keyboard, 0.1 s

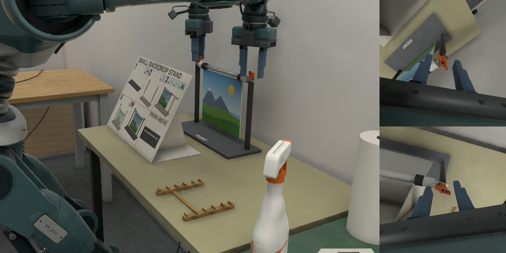R 173 232 1188, 0 100 0, 83 0 -56, 41. L 31 231 1437, 2 100 0, 38 -1 93, 40. Base. Camera 465, 1 31 95, 100 -2 0

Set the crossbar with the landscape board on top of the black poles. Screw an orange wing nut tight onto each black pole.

R> x30 L> x30
